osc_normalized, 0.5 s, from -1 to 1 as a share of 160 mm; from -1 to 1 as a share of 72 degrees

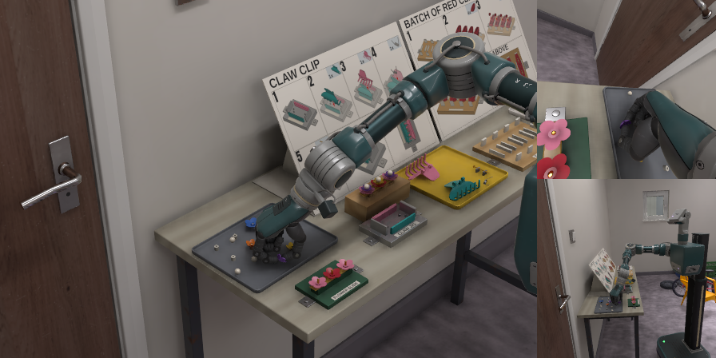R 570 59 11, -3 -2 -100, 77 64 -4, 0, tips 18 35 107, 19 56 108, 6 43 73, -10 40 65, -21 39 59. Camera -207 1178 1056, 49 -69 -53, -82 -57 -2

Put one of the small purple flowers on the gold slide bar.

[0.002, 0.002, 0.046, 0.000, 0.000, 0.000, 1.00, -0.001, 0.004, -0.007, 0.003, -0.016, -0.007, 0.000, 0.000, 0.000, 0.000, 0.000, 0.000, 0.000, 0.000, 0.000]
